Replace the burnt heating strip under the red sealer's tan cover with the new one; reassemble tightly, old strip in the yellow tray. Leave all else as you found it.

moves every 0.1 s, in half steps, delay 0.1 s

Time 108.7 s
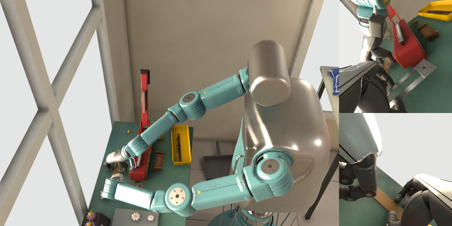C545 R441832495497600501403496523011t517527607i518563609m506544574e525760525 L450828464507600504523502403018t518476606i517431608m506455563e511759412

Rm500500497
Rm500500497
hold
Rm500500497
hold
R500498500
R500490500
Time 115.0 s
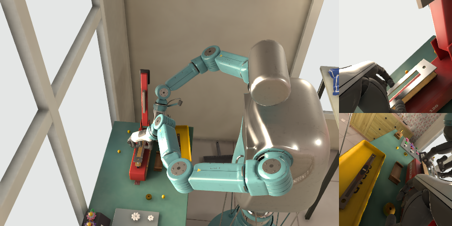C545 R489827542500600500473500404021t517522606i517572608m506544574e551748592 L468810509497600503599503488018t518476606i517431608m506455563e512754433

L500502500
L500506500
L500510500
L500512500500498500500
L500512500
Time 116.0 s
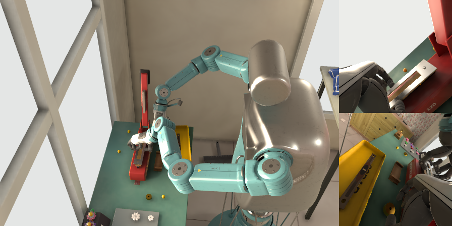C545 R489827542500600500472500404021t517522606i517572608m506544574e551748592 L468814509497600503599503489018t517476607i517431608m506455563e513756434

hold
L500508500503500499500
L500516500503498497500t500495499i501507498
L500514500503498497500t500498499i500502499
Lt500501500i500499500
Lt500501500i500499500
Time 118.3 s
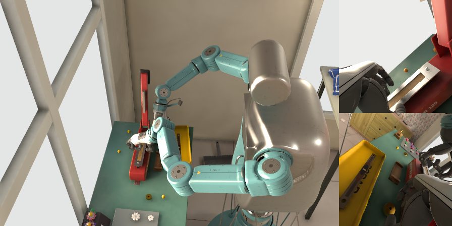C545 R489827542500600500472500404021t517522606i517572608m506544574e551748592 L469811506499600505599502487026t516481607i516424607m506456574e512756431

L518478409498522499500t500498499i500503499m500500499e481484387
L518492402498520499500t500491497i501509497m500500498e493490385
L520498399496520499500t500501500i500501500m500500501e506492385
L520500399496522499500t501496499i501506499m500500499e516490387
L520506399498522499500t500504501i499496502m500500502e523488389
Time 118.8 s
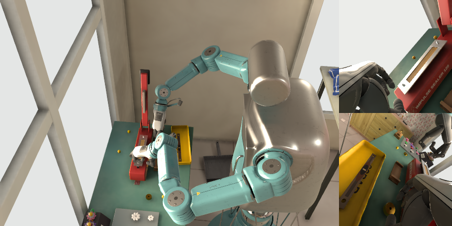C545 R489827542500600500472500404021t517522606i517572608m506544574e551748592 L473806482499600503595502468016t516475605i517431606m506457573e509753403

R501500498 L520520405498522499500m500500501
L517536412496524499500t500503501
L513560428496526499500
L509576452498524499500
L504578476498520499500
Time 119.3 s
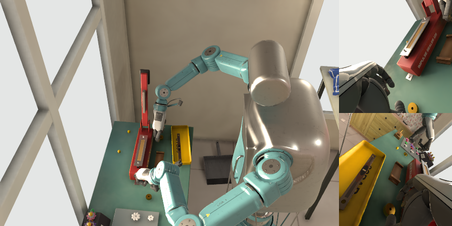C545 R489827542500600500473500404021t517522606i517572608m506544574e551748592 L478815460499600501585501448020t517478606i517428607m506457574e517752379

L501562492498512499500
L501538498500506500500
hold
hold
hold
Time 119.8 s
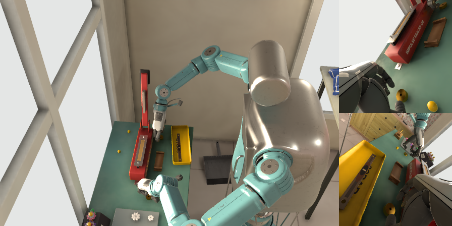C545 R489827542500600500472500404021t517522606i517572608m506544574e551748592 L478827458500600500581501441020t517478606i517428607m506457574e520757377

R500510500 L499510502e496498505
R498520499 L499520502
R498524499 L497524501
R500522500 L500522500
R501514498 L500514500
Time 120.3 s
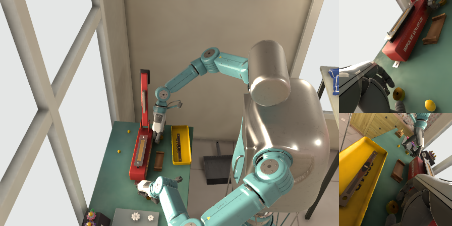C545 R488831542500600500472500404021t517522606i517572608m506544574e550750591 L478830458500600500581500441020t517478606i517428607m506457574e520757378

R500506500
L500500500
Rt500503500i500497500 Lt500498500i500502500
Rt501505500i501495500 Lt500495500i500505500
hold
Ri501495500 Li500505500
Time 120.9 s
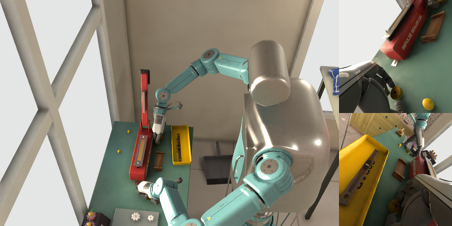C545 R488832542500600500473500404018t517524606i517570608m506544574e550751591 L478832458500600501581501441018t517476606i517430607m506457574e520759379

Ri500495500 Li501505500
Rt500501500i500495500 Li501505500
Rt500502500i500495500 Lt501498500i501505500
Rt500503500i501495500 Lt501500500i499500500
Rt500500499i500499499 Lt500499499i500501499m500500499
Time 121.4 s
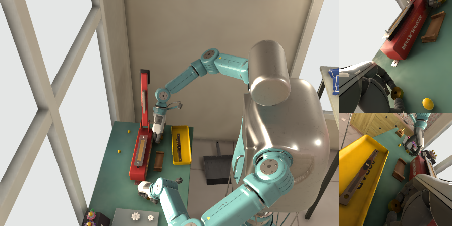C545 R488832542500600500472500404012t517527606i518563608m506544574e550751591 L478832458500600500581501441011t517473606i518437608m506457574e520758379

Rt500502499i500498498m500500499 Lt500497498i500503498m500500497
Rt500504498i500496497m500500497 Lt500495498i501505497
Ri501495498 Lt500496499i501505498m500500497
Rt501505498i501494498m500500497 Lt500496499i501506498m500500497
Rm500500497 Lm500500497
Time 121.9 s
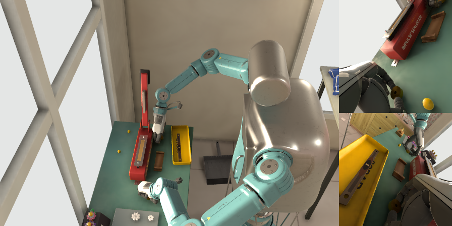C545 R488832542500600500472500404009t517529606i518563607m506544572e550751591 L478832458500600500581501442009t518471606i518437607m506457572e520758379

Ri501493498m500500497 Lt500495498i501506498m500500497
Rm500500497 Lm500500497
hold
Rm500500497 Lm500500497
R501494498500502500500 L499490504
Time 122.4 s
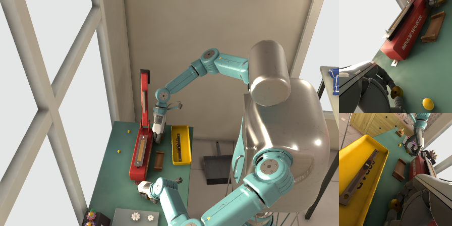C545 R488832542500600500472500404009t518530606i518563608m506544568e550751591 L478832458500600500581501441009t518470606i518437607m506457567e520758379

R501484496500506500500 L497474508m500500497
R503474492500514500500t499503498m500500497 L491454524
R505466485500524500500e508466518 L480442550498500499500
R507462479500532500500 L471436575m500499499
R511460474500534500500i501493496m500501499 L466440588
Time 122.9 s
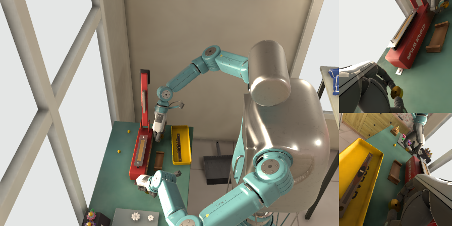C545 R489827540500600500463500407008t518530606i518563609m506544564e552747593 L476823464500600500581500441008t518470606i518437608m506457564e517755382

R513460471500536500500 L465444591e461474584
R513460471498538499500 L465448591e466472588
R511460470498538499500 L469462578
R508464473499538497500 L480484556
R501466475500538500500 L489498530
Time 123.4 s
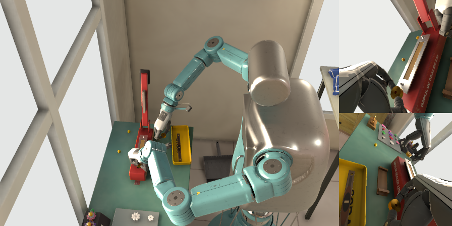C545 R492817533500600500436500423009t518530606i518563608m506545563e554738597 L467810486500600499581499441009t518470606i518437608m506456563e508749403

R495470479500538500500
R487474483500538500500 L499500502
R481478487500538500500 L500500500
R476482491500538500500
R470486495500538500500e476504483
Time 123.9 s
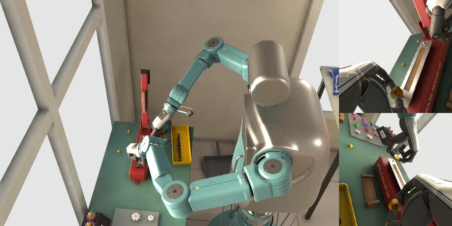C545 R490809528500600500414500449009t518530606i518563608m506545563e553740596 L466809490500600500581500441009t518470606i518437608m506456563e508749407

R462490499500536500500
R456494503500536500500
R454500504500536500500
R451502506499538502500
R453502506499536502500
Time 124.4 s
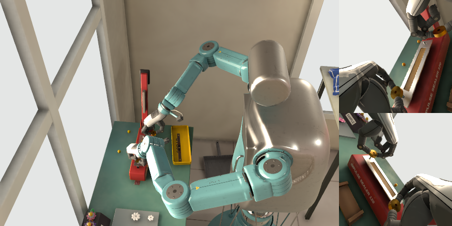C545 R480807528500600500402500480009t518530606i518563608m506545563e546742591 L466810490500600500581500441009t518470606i518437608m506456563e508749407

R456504505500536500500
R464508504502530501500
R478514503502520501500
R491514501500510500500
R497508501500504500500
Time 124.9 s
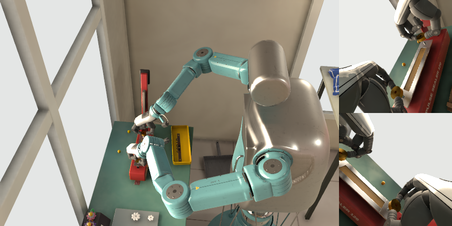C545 R470809529500600500400500508009t518530606i518563608m506545563e540745584 L466810490500600500581500441009t518470606i518437608m506456563e508749407

hold
Lt498496498m500499500
hold
hold
R502502501 L500502500
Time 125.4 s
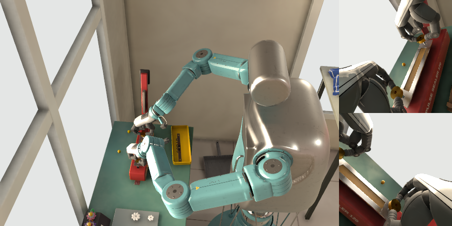C545 R470810529500600500400500510009t518530606i518563608m506545563e539746583 L466810490500600500581500441009t517470606i518437608m506455563e508749407

R502504501 L501506498
R502508501 L501508498
R500510500e498498499 L500508500
R500510500 L500510500
R500508500 L500510500
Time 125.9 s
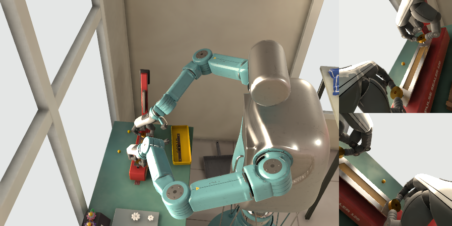C545 R470811529500600500400500510009t518530606i518563608m506545563e539746583 L466811490500600500581500441009t516470606i518437608m506455563e508750407

hold
R500502500
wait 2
Rt500502499i501496498 Lt500498499i500504499
Rt500501500i500499500 Lt500499500i500501500
Rt500499500i500501500 Lt500501500i500499500
Rt500498500i500501500 Lt500502500i500498500
Rt500497500i500502499 Lt500503500i500498499
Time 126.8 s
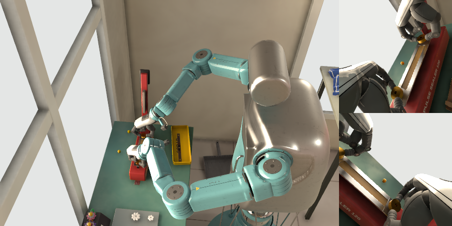C545 R470812529500600500400500510010t518530607i518564608m506545563e539747583 L466812490500600500581500441010t516470607i517436608m506455563e508751407

Rt500496501i500502500 Lt500503500i500497499
Rt499491500i499509500m500499504 Lt499508499i499492499m500501504
Rt497490500i498513500m500498507 L500502500t499511501i499488500m500502507
Rt497491500i498510500m500499509 Lm500502507
Rt499495500 Lt500505500i499495500m500501507
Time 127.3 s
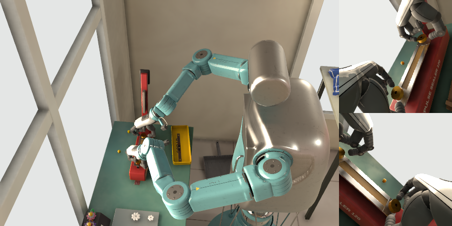C545 R470813529500600500400500510025t516519607i516575608m506543568e539747583 L466812490500600500581500442025t516481607i517425608m506456568e508751407

Rm500501505 Lm500500505
hold
R500496500t499495506i499505506m500500502 L500494500t499505505i499496505
R501486498t499491512i499511514 L502486501t499509512i499490514
R501478498t500489516i500512516 L502480501t500511516i500491517
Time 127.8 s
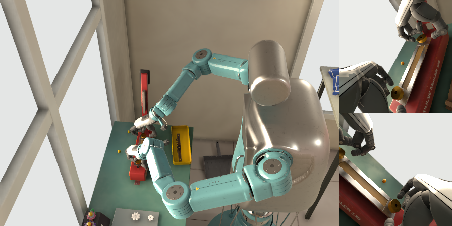C545 R470812529500600500400500510031t516515608i516578609m506544574e539746583 L466812490500600500581500441030t516484608i516422609m506457574e508751407

R499476497 L502476501t499508512
R506482494t502496506 L506480496t501504507i500497505
R518490485t502498502i500500501 L511490483t502502502i500498501
R525498479 L514500473
R527502478 L517502472t501501500
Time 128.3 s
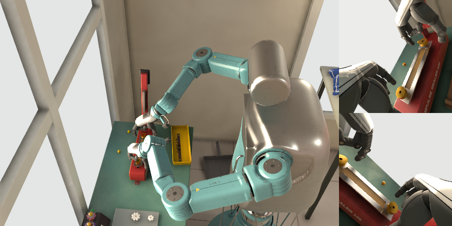C545 R473808527500600500400500510049t517504624i515591625m506543574e539745584 L467807488500600500581500441047t516496624i515410626m506457574e508749405

R521502484t498500500 L512502479t498501500
L505500491
Rt498500500
R500500500
hold
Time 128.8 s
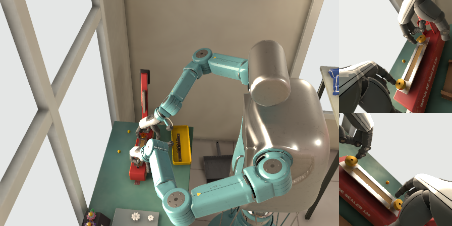C545 R476808524500600500400500510049t515503625i515591625m506543574e539746583 L469808484500600500581500441049t515497624i515410625m506457574e509749400

R501500503 L504500501
R507500522 L518500515
R517500542 L534500525e498500516
R531498539 L543500516e501500504
R540500519 L544500497e503502486
R539500491i500497501 L530502470i500505501
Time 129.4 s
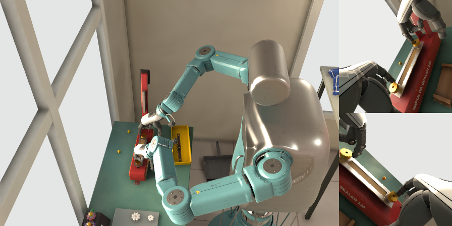C545 R479808530500600500400500510050t515503624i515593625m506543574e544745588 L475808488500600500581500442051t515497624i515405625m506457574e509749402

R529500468i500496501e490502492 L507502456i499507501
R503500456500500500500i501496501 L479502458
R478500456i503497501 L456502469i496504500
R459502479i503501500 L453502500i497498499
R456500510i502505500 L466500528i498495499
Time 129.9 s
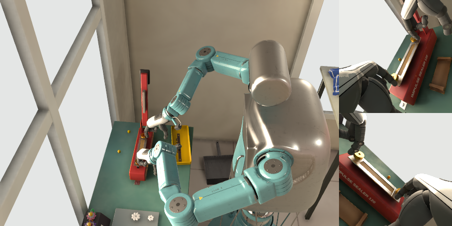C545 R484808524500600500401500510046t515503624i514585626m506543574e542746586 L476808481500600500581500441045t515497624i516416626m506457574e510749395

R473500535i501507499 L496500541i499496499
R492500546i499508499 L520500539i500495500
R517500542i497505499 L537500522i502498500
R537500522 L543500499i503502501e503500486
R539500493i498497500 L532500471
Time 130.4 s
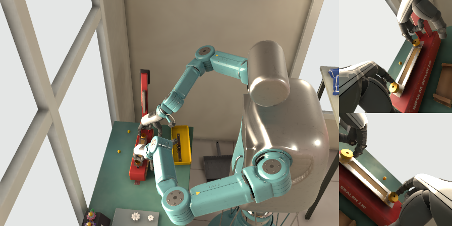C545 R479808530500600500400500510051t515503624i517595625m506543574e544745588 L474808488500600500581500442051t515497624i513405625m506457574e509750402

R529500468i499495500 L510500455i501507501
R503500456i500494500 L480502456i499507501
R480500456e467500469 L458504470i498505500
R458502476i503501501 L452506497i498498500
R453500506i502505501 L465502526i497493499
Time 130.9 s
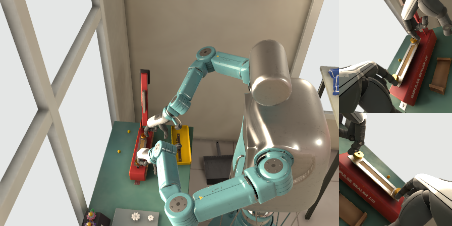C545 R484808525500600500401500511046t515503625i514585625m506543574e542746586 L476808481500600500581500441045t515497624i517417626m506457574e510749395

R471500534i501508500 L493500542i497491499
R492500546i499507500 L521500542i498492499
R519502543i498503499 L539500523i500496500
R537500520i498499500 L544500497i502500500
R538500490i498496500 L530500470i502504501e505496468
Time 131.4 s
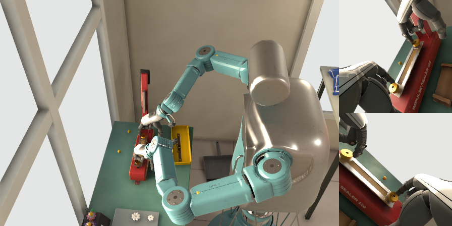C545 R479808530500600500400500510052t515503624i516596625m506543574e544745588 L475808488500600500581500442051t515497624i513404624m506457574e509750402

R526500469 L507502456i501507501
R502500458i500495501 L479502458i499508501
R480500456i503496501 L457504467i496507500
R459502472i504501500 L448508492
R451502506e484490490 L460506522i496493499
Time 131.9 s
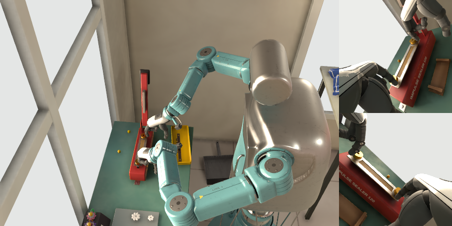C545 R484808525500600500401500511047t515503624i513585626m506543574e543747586 L476807481500600500580500440045t515497624i517418626m506457574e510749395

R468500535i502507500 L493502542i498493500
R490498545i500507500 L517498540i499493500
R500500536i499504500 L520500526
Ri498499500 Li502500500
Ri498498500 Li502502500
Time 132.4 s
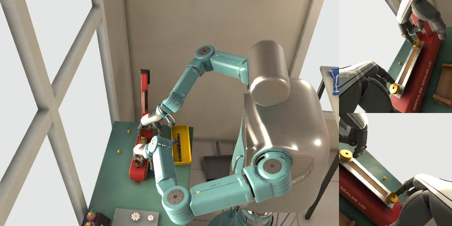C545 R478808530500600500400500510051t515503624i517594625m506543574e543745587 L474808488500600500581500442050t515497624i513406625m506457574e508750402

Ri498497500
R499500502i498497500 Li501502500
R511500504 L510500495i500502501
R530500506i500499500 L527500489i500503501
R539500497 L532500477e503498474
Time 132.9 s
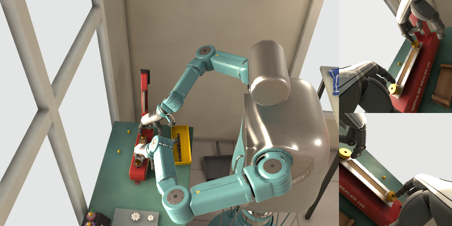C545 R479808530500600500401500510050t515503624i514592625m506543574e544745588 L474808488500600500581500441050t515497624i515407625m506457574e509750402

R534500476i501498500 L520502463i500507501e505494463
R514500461i501497501 L492502457i499508500
R487500455i502497501 L464502464
R465500468 L454504487i497500499
R456500499i502504500 L460500517i498496500
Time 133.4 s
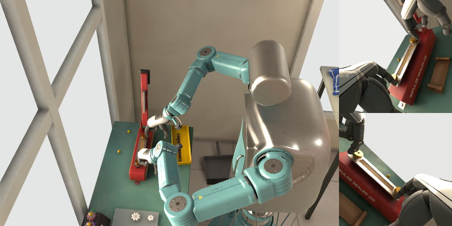C545 R484808525500600500401500510047t515503624i514586626m506543574e543747587 L477808481500600500581500441046t515497624i516416626m506457574e510749395

R463500525i501507499e497488501 L482500538i498495500
R482500543i500508499 L508500543i499495500
R506500547i499507499 L530500530i501496500
R531500531i497501499 L545500510i502499500
R537496516 L544496497i503503500
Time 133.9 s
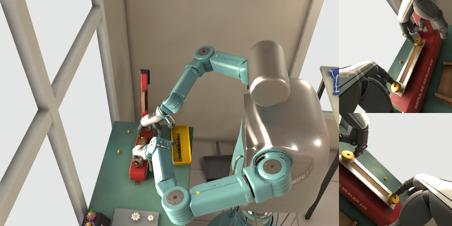C545 R478808529500600500400500510052t515503624i518595625m506543574e543745588 L473808487500600500581500442050t515497624i512406625m506457574e508749402

R524492509i498495500 L532492499i503508501
R512486509i499495501 L517488500i501509501
R502482507 L508484503
R491484501500496500500t500503497i500492492 L492486504500498500500t501497497i500507492e494486504
R474492495500488500500t501508490i501487483 L470494506500494500500t501492490i500511483e495490513
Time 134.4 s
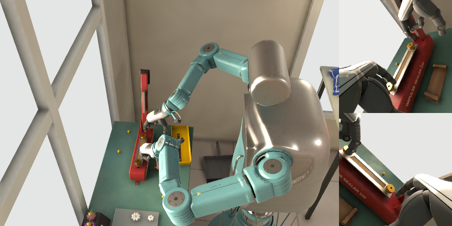C545 R484806533500600500401500510049t515503624i515591625m506543574e548744592 L480806488500600500581500441048t515497624i516411625m506457574e509750400

R457504489500478500500t501512483i501489483 L450504509500492500500t501488483i501510483e496494522
R442508485500470500500i501491490 L436510511501490498500i501509489
R443514486500470500500t500510490i501492497 L443516509500490500500t500490490i501508497
R457522489500476500500t500509496i500496499 L464524506t500491496i500504499
R477530494500486500500t500503499i501496500 L482530502t500497499i500504500
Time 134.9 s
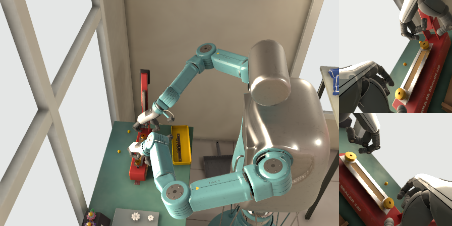C545 R473806530500600500400500491028t516516608i516575608m506543574e543743588 L468807490501600500585499447027t516484608i517426607m506457574e508748406

R491534497t500503500 L494530500500498500500t500497500
R498526499i500498500 L498522499
R500514500 L502512501t501498500
Rt500499499i500498499 L502504501t500501500i500501500
R500500500t501502499i501495499m500500498 Lt501498499i501504499m500500499
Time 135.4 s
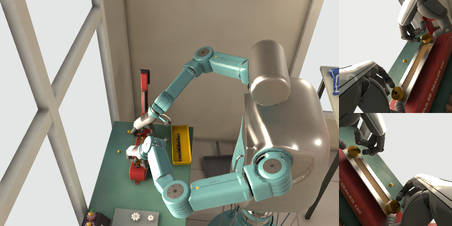C545 R470813529500600500401500484020t516523607i517571608m506543574e541746585 L466813490500600499586499449019t516477607i517430607m506457574e509752408

Rt501504500i501495500m499500500 Lt501496499i501505500m500500501
Rm500500501 Lt501496500
Rt500504500i500496501m500500501 Lt500496500i500504501m500500501
Rt500503500i500495500 Li500504500
Rt500503500i500495500 Lt500497500i499500500
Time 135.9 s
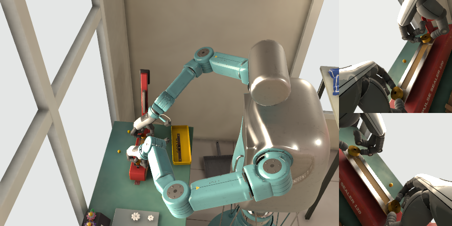C545 R470813529500600500401500485013t517526607i518565608m506543574e541746585 L466813490500600500586499449013t517474606i518435608m506457574e509752408

Rt500498500i500499500 Lt500501500i500501500
Rt501503498i501496498m500500499 Lt500497498i501505497m500500498
Rt501508496i502491495m500500497 Lt501492496i502511495m500500497
Rt501512495i502488493 Lt501488496i502513494m500500497
Ri502489494m500500497 Lm500500497
R500498500500516500500t501512496i503487494m500500497e495498496 L500500500500518500500t501488495i502513494m500500497
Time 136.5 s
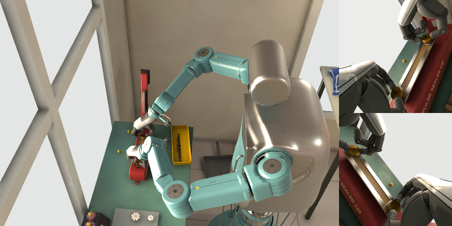C545 R470813529500600500401500485008t518529606i518562607m506543572e541746585 L466813490500600500586499449010t517472606i518437607m506457572e509752408

R502498501500546500500m500500497 L499500502500548500500m500500497
R502498501500570500500i502487494m500500497 L499502502500572500500m500500497
R503500499500578500500m500500497 L501502503500578500500m500500497e492476493
R503500499500578500500e466520452 L501502503500576500500
R502500501502574501500t503511494m500500497 L501502503500574500500i503514493m500500497
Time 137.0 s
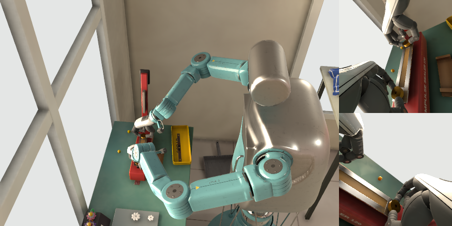C545 R470813529500600499406500533008t516530607i519562608m506543567e538749580 L465813490500600500551500414009t518471606i518436608m506457567e508748406

R502500501502566501500 L503500503500566500500
R500500500502540501500 L504500501502542501500
R500500500500516500500m500501498 Lm500499498
hold
L504500501498502499500
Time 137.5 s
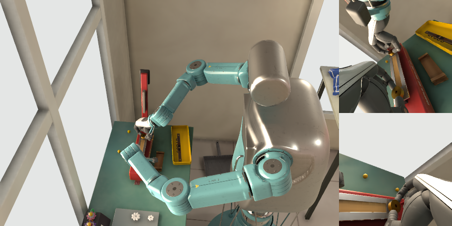C545 R471813529500600500425500566008t517530606i519562608m506544564e533753571 L465813491500600501516501401009t519471606i518436608m506456564e508750410

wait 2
Rt503511496i502488494
Rt501505498i500494498
Rt500499500i499500500
Ri499501500
Rt500498500i500501500
Rt500498500i500502500
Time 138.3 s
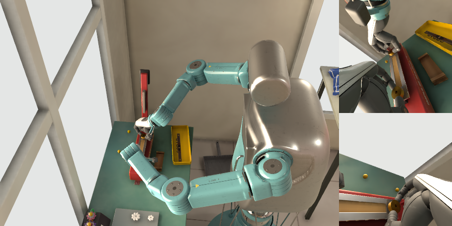C545 R471813529500600500424500565010t516529607i518563609m506544563e533753571 L465813491500600501516501401009t519471606i518436608m506456563e508750410

Rt500496500i500503499
R500500500t500491500i499510499m500499504
Rt499486500i498513499m500499507
Rt499491500m500498507
Rt500496500m500500506 Lt497489495m500499499
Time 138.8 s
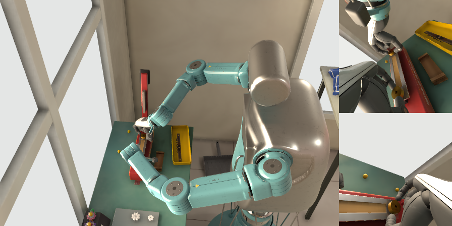C545 R470813529500600500424500566023t516520607i517572608m506543567e532753571 L465813491500600500516500401009t520471606i518436608m506456563e508750410

Rm500500505
Rt501500500i500501500
R500500500500498500500t500494508i499506509
R500498500500494500500t500490514i499512517
R500496500500488500500t499488516i499511516
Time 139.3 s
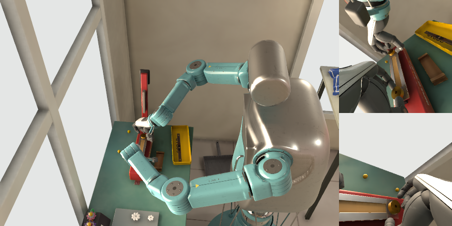C545 R470813529500600500424500565031t516515609i516579609m506543574e532753571 L465813491500600500516500401010t519471606i518436608m506455562e508750410

R500496500500484500500t501493510
R499494502500478500500
R499492502500474500500t500500501
R500490500500468500500t499499500e510482525
R500490500500464500500t499499500e512480526
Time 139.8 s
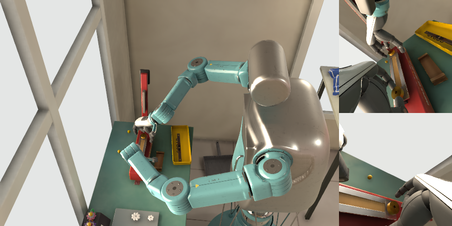C545 R470812529500600500414500552048t517504624i515590625m506543574e534751575 L465813491500600500516500401010t519471606i518436608m506455562e508750410

R500490500500464500500t499499500e514482526
R500490500500464500500
R500492500500468500500
R500492500498472499500
R500494500498478499500
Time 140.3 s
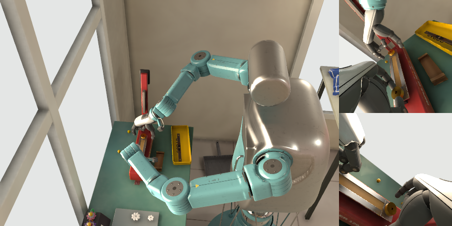C545 R470809529500600501403500523049t515503624i515590625m506543574e538747581 L465813491500600500516500401010t519471606i518436608m506455562e508750410

R500496500500484500500
R506498494500490500500
R520500486
R528500480
R528500480
